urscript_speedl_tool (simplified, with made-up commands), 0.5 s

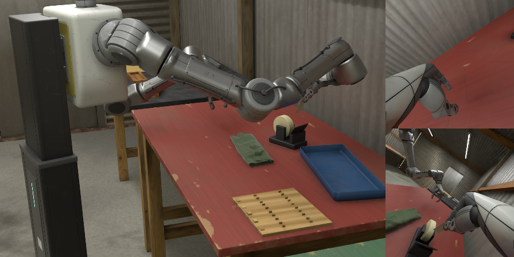R 359 491 1829, -24 87 44, -41 -50 76, 0, tips 18 45 135, 17 58 136, 7 47 72, -11 44 63. L 82 605 2183, 0 100 0, -90 0 -44, 24, tips 14 -22 134, 16 -79 135, 7 -47 80, -11 -44 71. Base. Camera 680, -1 31 95, 100 4 0

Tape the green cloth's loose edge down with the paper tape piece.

right: speedl(in_tool([0.000, 0.000, -0.018, 0.00, 0.00, 0.00]), a=5)
right: rq_move(255)
right: set_thumb([-0.002, -0.002, 0.000])
right: set_index([0.000, 0.000, 0.000])
right: set_middle([0.000, 0.002, -0.005])
right: set_ring([-0.002, 0.003, -0.005])
left: speedl(in_tool([0.000, 0.000, 0.000, 0.00, 0.00, 0.00]), a=5)
left: rq_move(196)
left: set_thumb([0.000, 0.000, 0.000])
left: set_index([0.000, 0.000, 0.000])
left: set_middle([0.000, 0.000, 0.000])
left: set_ring([0.000, 0.000, 0.000])
set_base([0.000, 0.000, 0.000])
